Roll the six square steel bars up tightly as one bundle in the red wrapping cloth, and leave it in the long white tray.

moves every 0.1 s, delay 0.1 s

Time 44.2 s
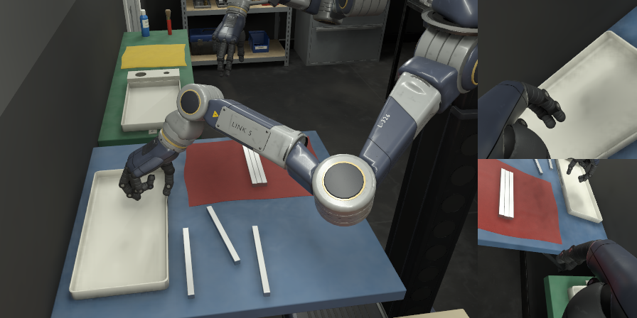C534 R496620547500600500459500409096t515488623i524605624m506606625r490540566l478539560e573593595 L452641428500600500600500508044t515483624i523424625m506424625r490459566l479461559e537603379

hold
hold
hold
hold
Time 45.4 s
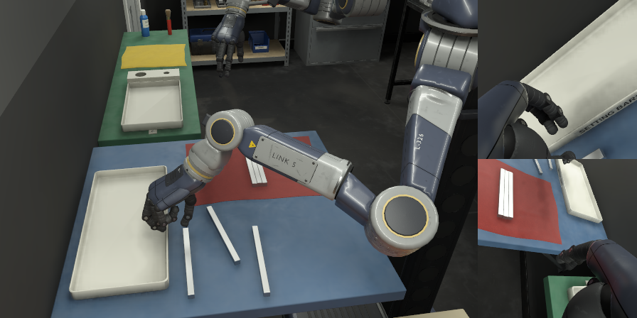C534 R496620547500600500459500409096t515488623i524605624m506606625r490540566l478539560e573593595 L467644405500600500599500513027t515474624i523433625m506433625r490459566l479461559e556609367

L520503472500498500500t500496499i500503499m500502499r500501500l500499500e527504493
L514502481t501488497i499506499m500505499r500500498l500499498
L508500490t499505501i500497501m500498501r500500501l500500501
L503500497m500497502
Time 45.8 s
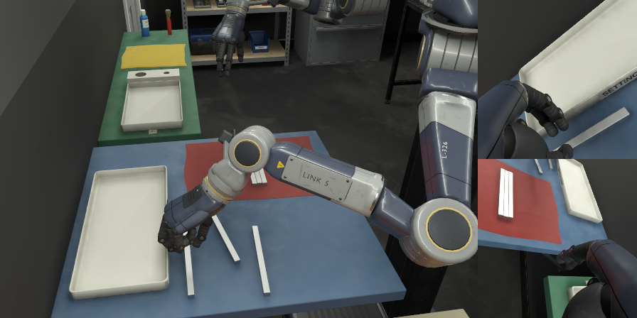C534 R496620547500600500459500409096t515488623i524605624m506606625r490540566l478539560e573593595 L474645394500600500599500515013t516465622i523438624m506437624r490460565l479460558e569611364

Lt499508502
hold
L501501499
L500507500
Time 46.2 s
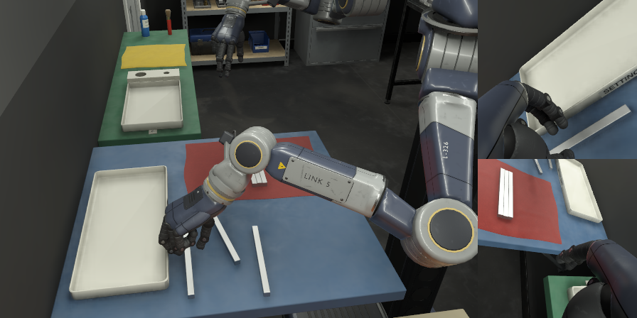C534 R496620547500600500459500409096t515488623i524605624m506606625r490540566l478539560e573593595 L474645394500600500599500515024t515472624i523434625m506433626r490460566l479461560e570611363

L500514501
L500517502
L500516501t500495500i500503500m500505500
L500511501t500494500i500504500m500506499
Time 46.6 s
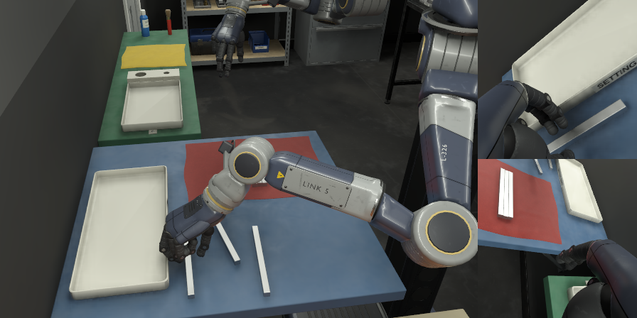C534 R496620547500600500459500409096t515488623i524605624m506606625r490540566l478539560e573593595 L474652394500600500599500515024t515473624i523434625m506434626r490460566l479461560e571614365

L501505500i500504500m500506500
Lt500496500i500504500m500501500
L501500500t500496500i500504500
Lt500496500i500505500
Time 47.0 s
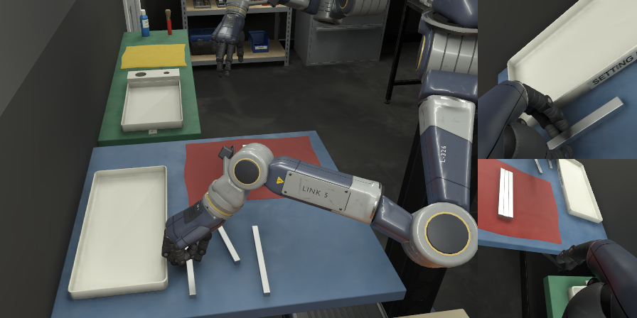C534 R496620547500600500459500409096t515488623i524605624m506606625r490540566l478539560e573593595 L474654394500600500599500515014t515467624i523438625m507439626r490460566l479461560e571615366

Lt500498499i500501499m500502499
Lt501492497i499503498m500506498r500500498l500500498
Lt501486494i499506497m499509496r500500497
Lt502484494i499508498m499508497l501500497
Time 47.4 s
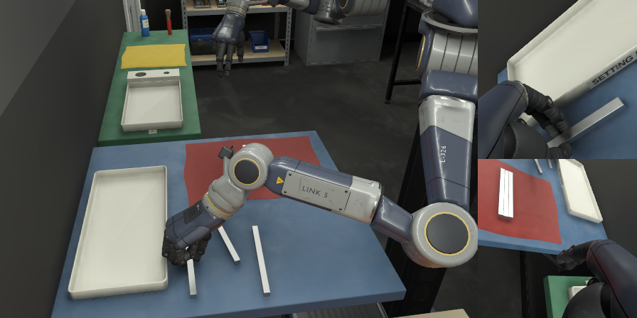C534 R496620547500600500459500409096t515488623i524605624m506606625r490540566l478539560e573593595 L474654394500600500599500515009t515464624i523440625m507441625r490460565l479461559e571615366

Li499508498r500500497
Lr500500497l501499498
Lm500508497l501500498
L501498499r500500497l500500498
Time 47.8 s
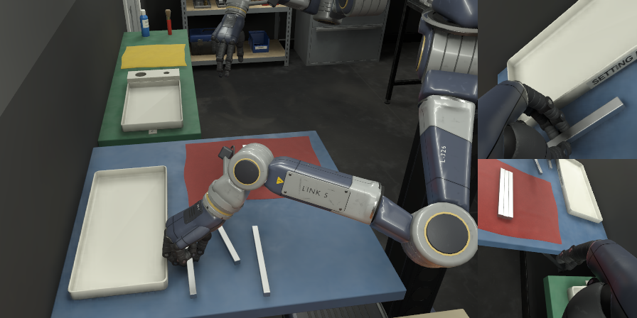C534 R496620547500600500459500409096t515488623i524605624m506606625r490540566l478539560e573593595 L474654394500600500599500515007t515463623i523441625m506441625r490460562l479460556e571615366

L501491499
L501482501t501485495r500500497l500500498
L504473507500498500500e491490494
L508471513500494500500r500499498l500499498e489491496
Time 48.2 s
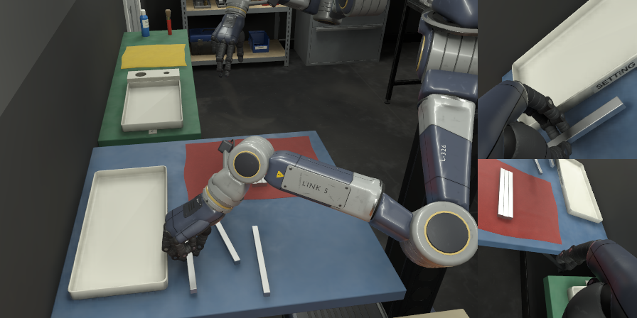C534 R496620547500600500459500409096t515488623i524605624m506606625r490540566l478539560e573593595 L474649394500600500599500515007t515463623i523441625m507441625r490460559l479460554e571614365

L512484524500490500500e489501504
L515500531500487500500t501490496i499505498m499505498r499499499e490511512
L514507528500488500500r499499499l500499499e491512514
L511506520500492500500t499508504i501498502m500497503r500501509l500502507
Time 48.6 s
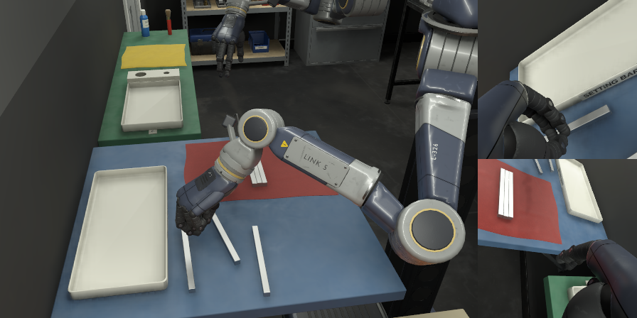C534 R496620547500600500459500409096t515488623i524605624m506606625r490540566l478539560e573593595 L479644405499600500595501530000t515454621i523446624m506447623r490459557l479459552e566614367

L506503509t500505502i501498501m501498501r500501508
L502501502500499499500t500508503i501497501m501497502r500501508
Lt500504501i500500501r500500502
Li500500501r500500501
